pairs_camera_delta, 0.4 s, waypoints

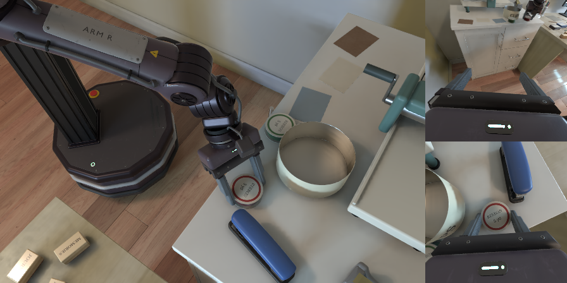R 65 92 699, 33 81 50, -83 50 -26, 63. L -82 -556 1024, 48 88 -1, -85 46 -27, 110. Camera 660, -6 -54 -84

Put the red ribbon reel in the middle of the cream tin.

R: position x=+16 y=-38 z=-44 rotation rx=+0.0 ry=-0.5 rz=-0.9 grip=-4 | L: position x=+0 y=+0 z=+0 rotation rx=+0.0 ry=+0.1 rz=+0.0
